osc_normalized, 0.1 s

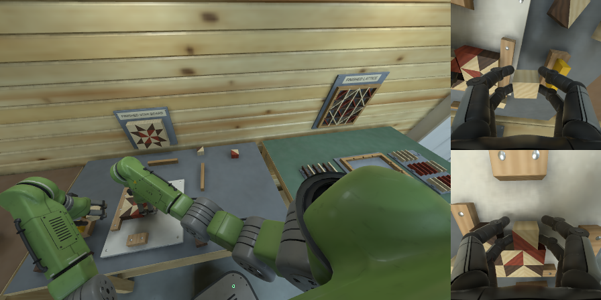R 549 87 53, 0 -1 -100, -94 34 0, 51, tips 18 -34 146, 18 34 147, -18 28 145, -18 -29 146. L 575 286 115, 21 -3 -98, 13 99 0, 39, tips 18 27 146, 18 -27 146, -18 -28 147, -18 28 146. Base. Camera 105 -39 715, 62 -36 -70, -50 -86 0

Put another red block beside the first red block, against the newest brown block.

[-0.002, 0.002, -0.002, 0.000, 0.000, 0.000, 0.15, 0.000, 0.000, 0.000, 0.000, 0.000, 0.000, 0.000, 0.007, 0.002, 0.000, -0.007, 0.004, 0.000, 0.000, 0.000, 0.000, 0.000, 0.000, 0.38, 0.000, 0.000, 0.000, 0.000, 0.000, 0.000, 0.000, 0.000, 0.000, 0.000, 0.000, 0.000, 0.000, 0.000, 0.000]
